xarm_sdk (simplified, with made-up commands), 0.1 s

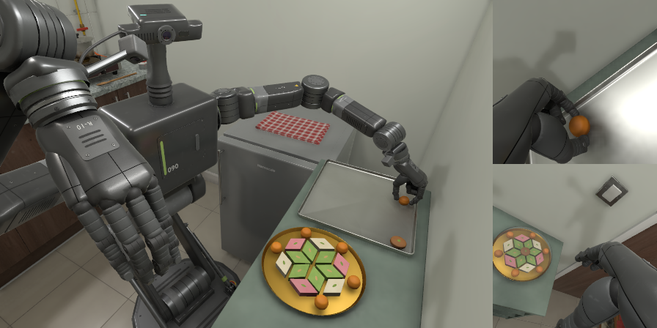R 424 -320 398, 0 0 -100, 100 0 0, 96, tips 15 -12 123, 21 106 124, 4 106 125, -13 107 122, -28 104 102. L 592 471 25, 0 0 -100, -98 -19 0, 16, tips 15 -25 124, 15 -68 126, 6 -43 74, -10 -40 66, -22 -39 60. Base. Camera 669 -420 655, -53 63 -57, 76 66 2
right.set_servo_cartesian([423.8, -320.0, 398.4, 180.0, 0.2, 89.9])
right.set_gripper_position(850)
right.move_thumb(14.9, -12.0, 123.1)
right.move_index(21.1, 105.6, 124.2)
right.move_middle(3.9, 106.3, 125.3)
right.move_ring(-12.6, 106.7, 121.6)
right.move_little(-28.2, 104.3, 102.2)
left.set_servo_cartesian([592.3, 471.4, 24.6, 179.9, 0.2, -79.1])
left.set_gripper_position(143)
left.move_thumb(15.1, -24.7, 124.1)
left.move_index(15.2, -68.3, 125.9)
left.move_middle(6.4, -43.4, 73.9)
left.move_ring(-9.8, -40.3, 65.7)
left.move_little(-21.5, -39.1, 59.8)
base.move(0.0, 0.0, 0.0)

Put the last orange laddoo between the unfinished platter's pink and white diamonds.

right.set_servo_cartesian([424.0, -320.0, 398.3, 179.9, 0.1, 89.9])
left.set_servo_cartesian([592.2, 471.3, 26.6, 179.9, 0.2, -79.1])
left.set_gripper_position(6)
left.move_thumb(15.1, -29.6, 123.4)
left.move_index(15.2, -63.0, 123.9)
left.move_middle(6.4, -43.4, 70.9)
left.move_ring(-9.8, -40.3, 62.7)
left.move_little(-21.0, -39.1, 57.3)
